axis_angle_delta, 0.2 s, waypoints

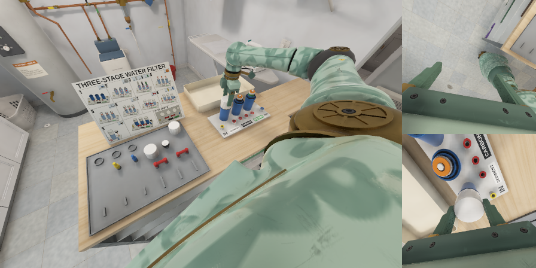R 408 -526 145, 0 2 -100, -85 53 1, 58. L 317 466 334, 0 0 -100, 0 -100 0, 110. Base. Head -43 52. Camera 98 -52 576, 44 -42 -79, -69 -73 0

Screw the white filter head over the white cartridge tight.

right position: 0.0 0.1 0.2; rotation: 0.37 0.92 -0.09 1.8; gripper: 4.8
left position: 0.0 0.0 0.0
base: 0.0 0.0 0.0
head: 0.1 0.0
